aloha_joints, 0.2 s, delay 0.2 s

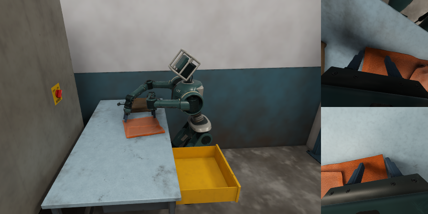R joints 84 33 -95 85 -105 68 46, 573 -138 827, 28 9 -96, 16 -99 -4, 61. L joints 85 -19 -98 78 90 -83 -74, 303 -185 827, -6 2 -100, -16 99 3, 61. Torso joints 329. Base. Camera 448 1542 1686, -11 -91 -41, -99 13 -1
[1.477, -0.333, -1.714, 1.361, 1.568, -1.453, -1.286, 0.56, 1.463, 0.570, -1.658, 1.478, -1.831, 1.182, 0.811, 0.56, 0.329, 0.000, 0.000, 0.000]

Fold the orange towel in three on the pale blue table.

[1.472, -0.334, -1.719, 1.355, 1.564, -1.450, -1.292, 0.56, 1.457, 0.573, -1.657, 1.477, -1.831, 1.176, 0.815, 0.56, 0.329, 0.000, 0.000, 0.000]
